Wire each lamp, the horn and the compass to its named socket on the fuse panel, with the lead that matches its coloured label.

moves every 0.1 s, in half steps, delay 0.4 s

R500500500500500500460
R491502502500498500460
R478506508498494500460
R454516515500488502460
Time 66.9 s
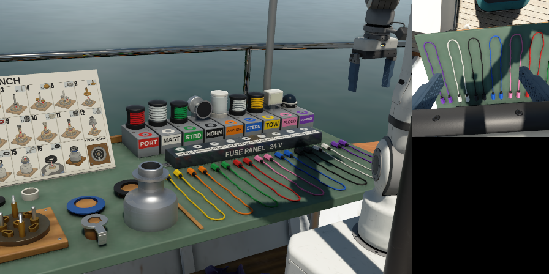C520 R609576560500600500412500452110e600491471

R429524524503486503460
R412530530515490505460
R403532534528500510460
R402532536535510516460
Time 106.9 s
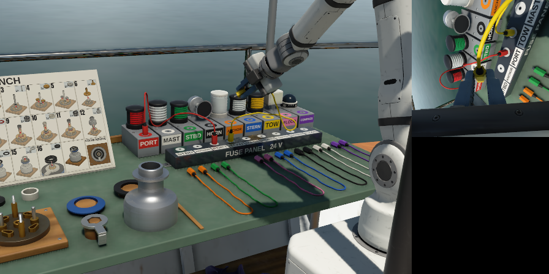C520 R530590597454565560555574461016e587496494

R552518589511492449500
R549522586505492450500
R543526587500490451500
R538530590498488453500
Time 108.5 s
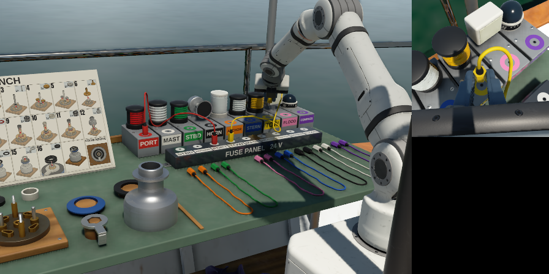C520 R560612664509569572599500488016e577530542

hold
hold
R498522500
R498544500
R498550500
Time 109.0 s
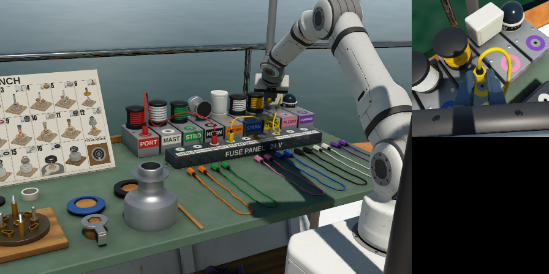C520 R560612664509568572599500488016e577530542

R500538500
R500524498
R500518498
R500516500
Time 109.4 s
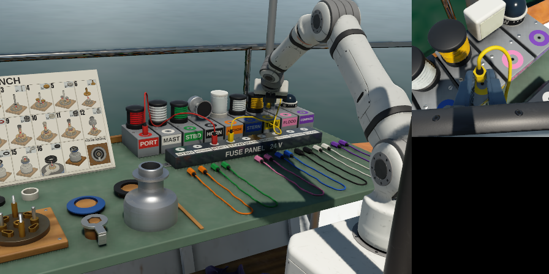C520 R560618664509568572599500488016e576532543

R500514500
R498518500
R498524500
R500528500
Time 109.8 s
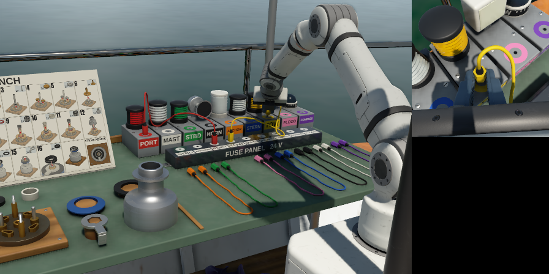C520 R560623664509568572599500488016e576535545

R500532502
R500534502
hold
hold
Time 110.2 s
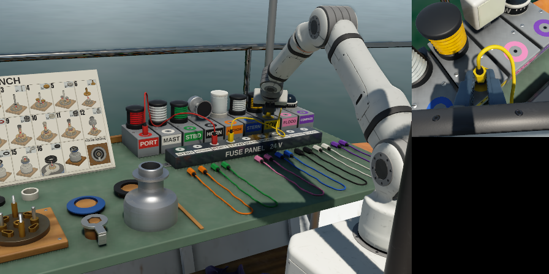C520 R560624664509567574599500488016e576536546

R500536502
R500542502492500500500
hold
hold
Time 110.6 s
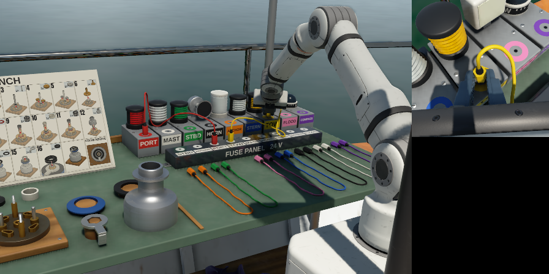C520 R560624664509566574599500488016e575536546

hold
R500516500496498499500
R500500500
R500496498
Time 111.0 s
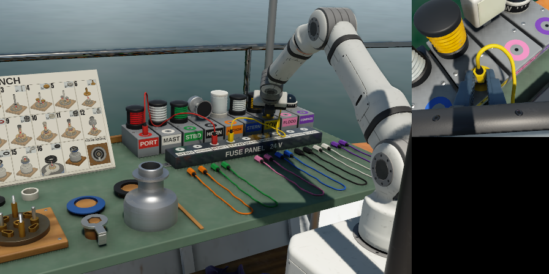C520 R560625664509567574599500488016e575537547

hold
R500496498500500500500
hold
hold
R500496498500500500512
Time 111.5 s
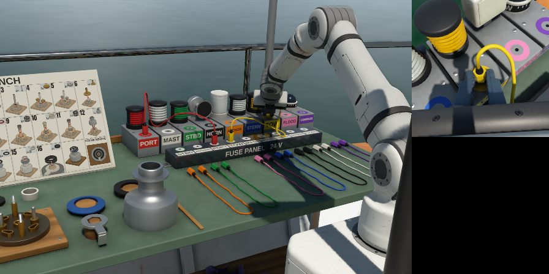C520 R560625664509568573599499489016e576536546

hold
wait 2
R500502500
hold
hold
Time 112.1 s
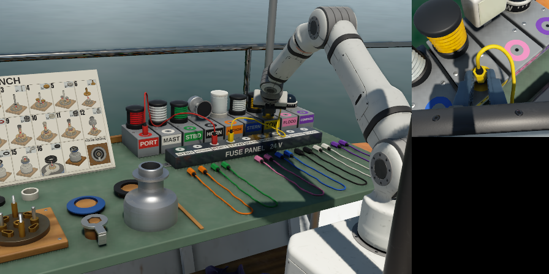C520 R560625664509568573599500489022e576536546

R499488487
R498472471
R497444446498498500500
R500426424498496500500
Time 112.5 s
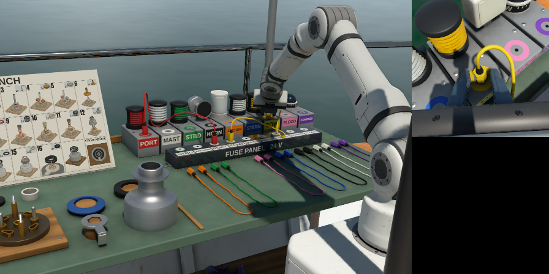C520 R560625664509568573599499489028e576536546

R503414409500496502500
R509414402499500506500
R517420401500510520500
R527428402500522537500
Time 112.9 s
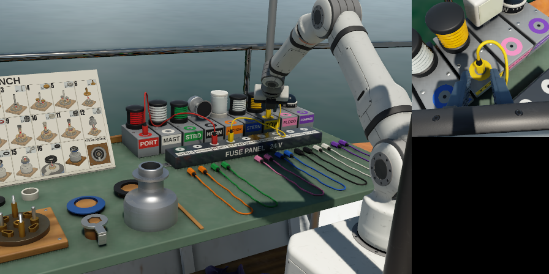C520 R559617656508569572599499490028e576529541

R533442413501532551500
R536458426501540562500
R539476441498544567500
R543486452494544566500
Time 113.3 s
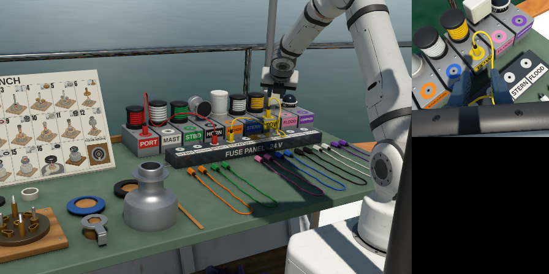C520 R562600636504569573599509486028e581511523

R545496461492544564500
R544506467490546563500
R543514472491546561500
R543518479489544559500
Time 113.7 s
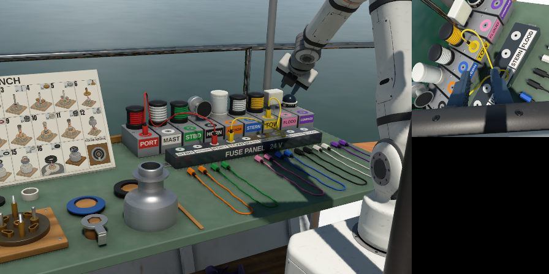C520 R569592621494568573578549461028e589500506

R542522485486542556500
R541526488484542556500
R542530493482544555500
R542534497484544556500
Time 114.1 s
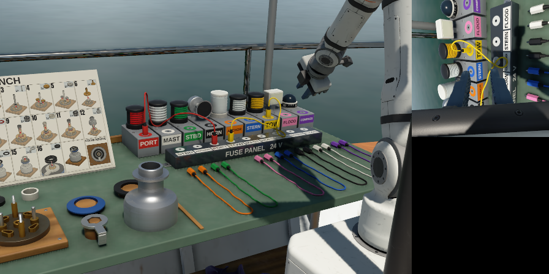C520 R578593615487567573532573439028e594497500

R539538500482544555500
R536540504482544555500
R533542507480542555500
R531546509480542557500
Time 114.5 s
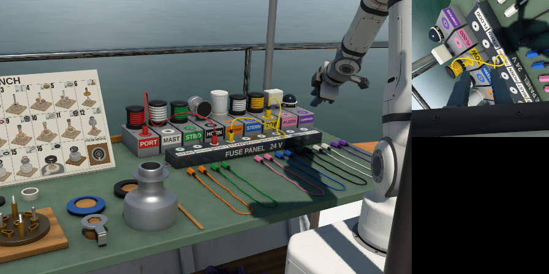C520 R587599612481568571481568429028e598498501

R530554515478542557500
R529562518476540552500
R523578525477530540500
R516586532482520529500
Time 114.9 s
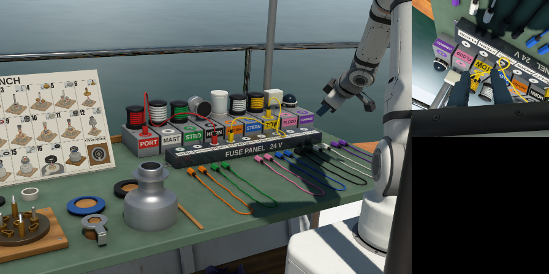C520 R595608613475568569437542435028e602500508

R506572530486510515500
R498546520
R494520507
R498506502
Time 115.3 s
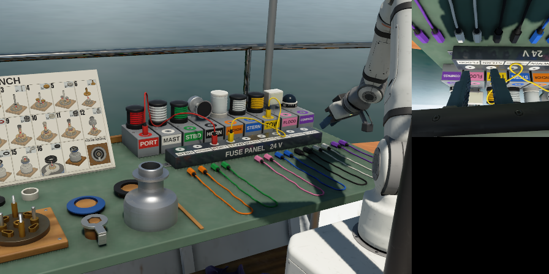C520 R600622618468569565414507450028e608508521

hold
hold
R496512509498498500500
R490528518
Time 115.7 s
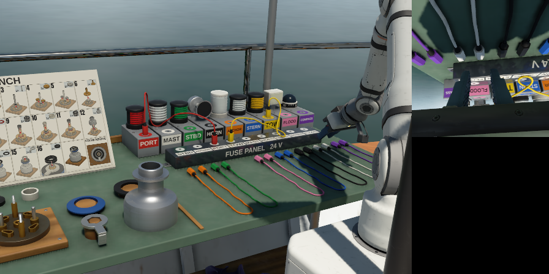C520 R600631621467570563412501452028e610515530

R487536522
R488534520500498500500
R493534515
R496534509
R497526503
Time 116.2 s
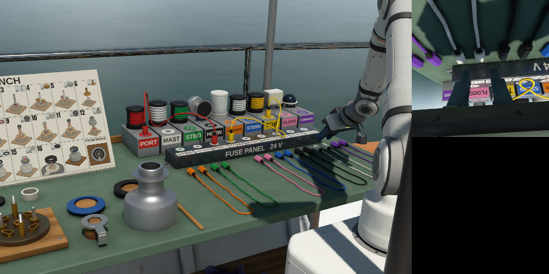C520 R599633623466571562413501452028e610518533

R498514500
R500508500
hold
R500500500
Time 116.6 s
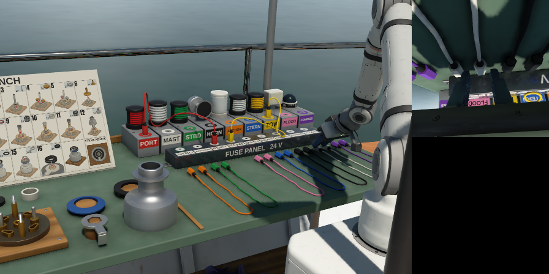C520 R597641627466571561413501451028e609523539

R500498498500500500472
hold
hold
hold
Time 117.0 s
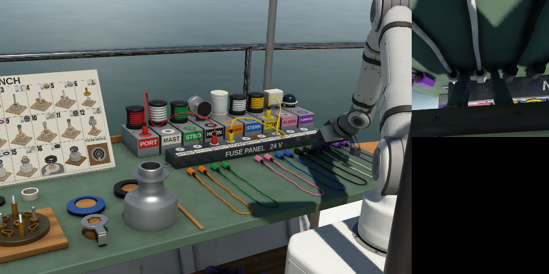C520 R597643627466571562413501451028e609525540

hold
hold
hold
hold
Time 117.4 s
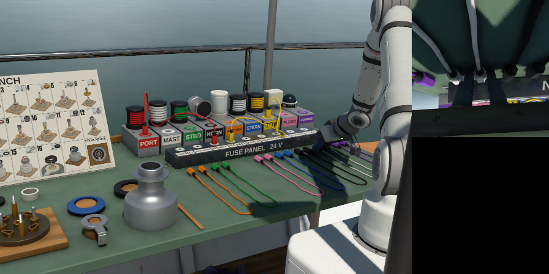C520 R597643627466571562413501451017e609525540

R504482493502500500500
R506460483504502501500
R501424467506508501500
R491398455505516505500
R478392452499538516500
R467402456492560527500
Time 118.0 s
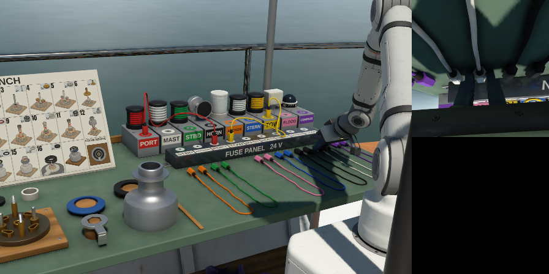C520 R597642626466571562413501451016e609524539

R459420463486570536500
R456434468485572542500
R454446476484570548500
R451454479481568551500
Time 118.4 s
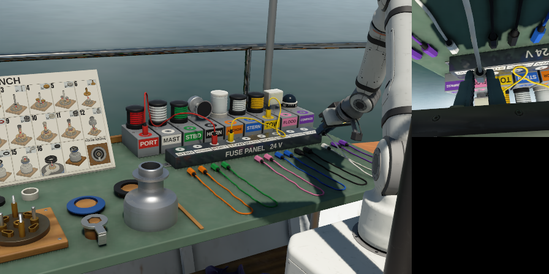C520 R596623618471567568407497464016e606510524

R448460483480564555500
R447464482480560557500
R448474487478554557500
R449480491478548555500
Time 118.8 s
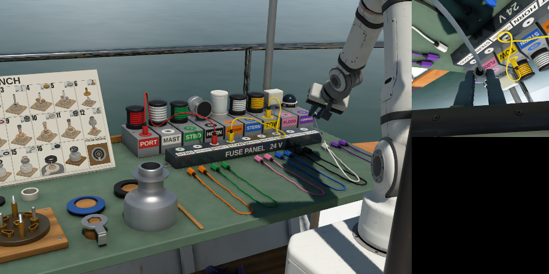C520 R587609611488569572407467515016e597500507

R448486495478544555500
R447488497476542554500
R449492501474542556500
R450498504473540558500
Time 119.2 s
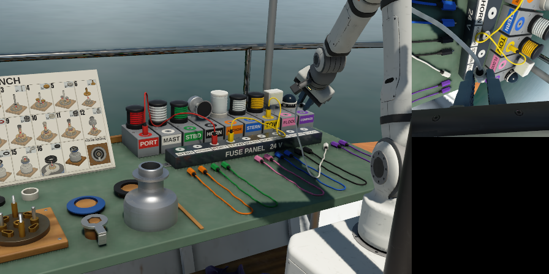C520 R576601608489574566442441557016e594497500

R452502506471540557500
R453504508471540557500
R455510511469538557500
R454516515469536557500
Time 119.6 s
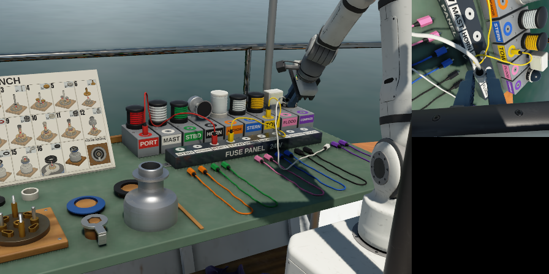C520 R565599607478579558489439578016e592498501

R447528525468534554500
R439542536469532551500
R437560548476520536500
R443568553488508520500
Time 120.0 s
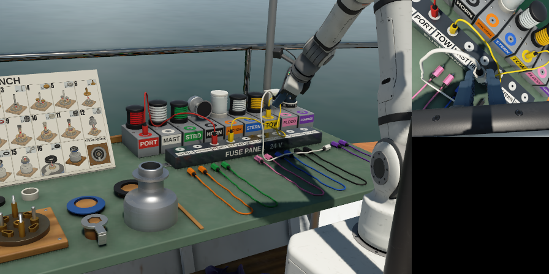C520 R555600609461577550534461586016e592500507

R460558545494500507500
R477540530
R491518514
R497506503
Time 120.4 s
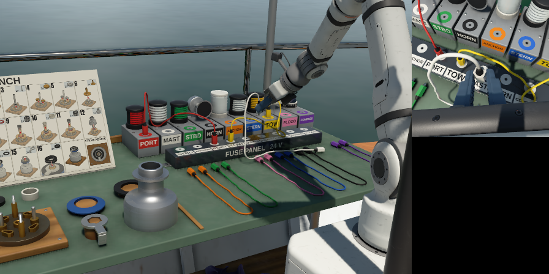C520 R543609616445571545560496580016e588508521

hold
hold
hold
hold
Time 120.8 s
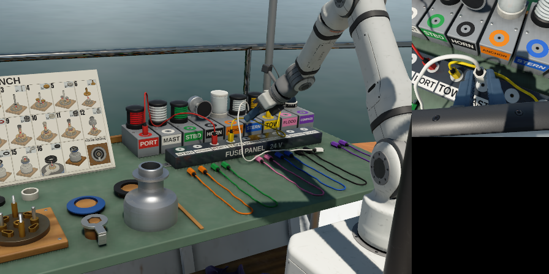C520 R538618624443570543560500580016e585516531

R502522500
R502542500
R500548500
R500538500
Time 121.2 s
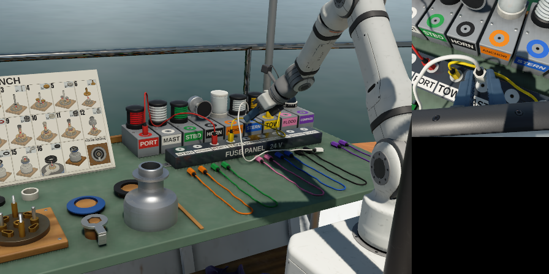C520 R537618624443570543560500580016e585516531

R500526498
R500520500
R500514500
R500514500
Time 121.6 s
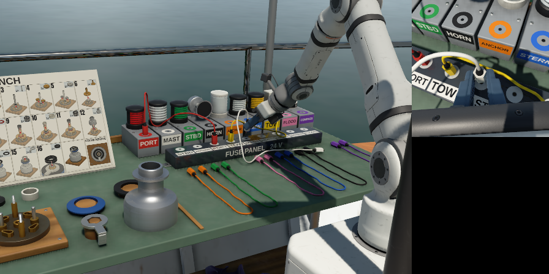C520 R538626624443570543560500580016e584519534

R502518500
R500524500
R500530502498500498500
R500534502
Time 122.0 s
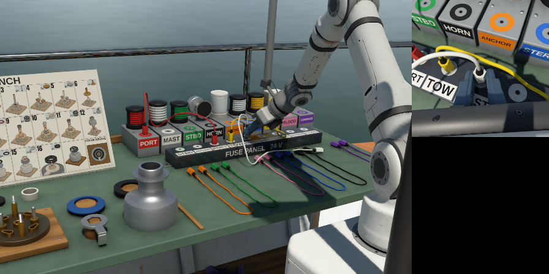C520 R537630624443570543560500580016e584522536

R500534502
hold
hold
R502510500
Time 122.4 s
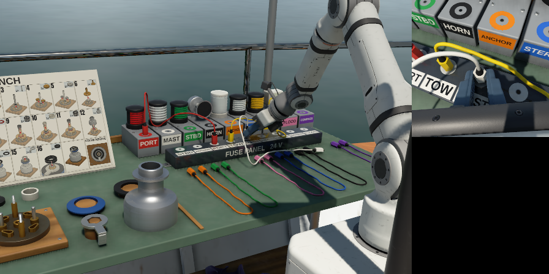C520 R538631624442569544559499581016e584523538

R502498500
R502496500498500498500
hold
hold
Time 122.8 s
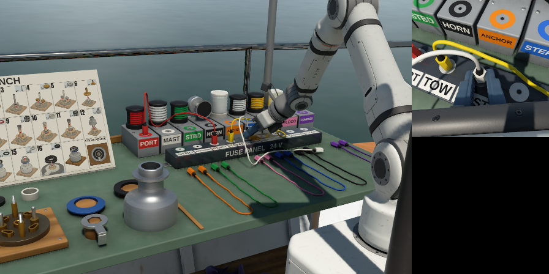C520 R537632624442568544559499581016e584523538

R502496500500500500512
hold
hold
hold
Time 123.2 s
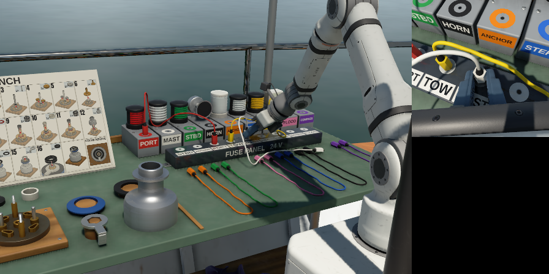C520 R537632624442570543559500581016e584523537

hold
hold
R510488492500502500500
R523474480500504500500
R543452464500506500500
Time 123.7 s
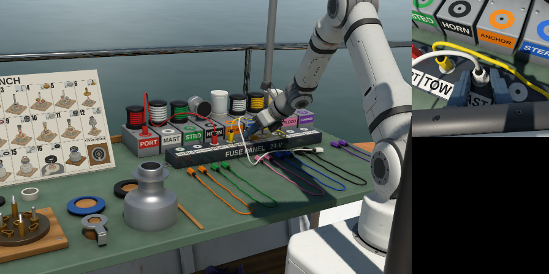C520 R538631624442570543559500581028e584523537

R557436453500508498500
R571424446505510497500
R577422445508510493500
R582426450518508481500
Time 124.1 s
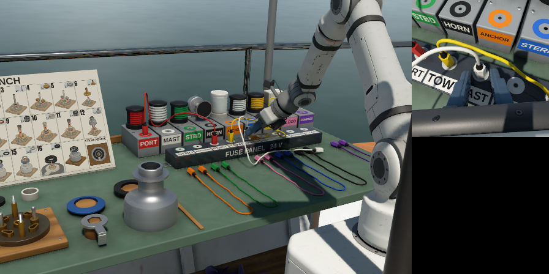C520 R541628621443569544561500579028e585520535

R583430458528502465500
R574442471531496449500
R565454483530492439500
R557470494525490434500
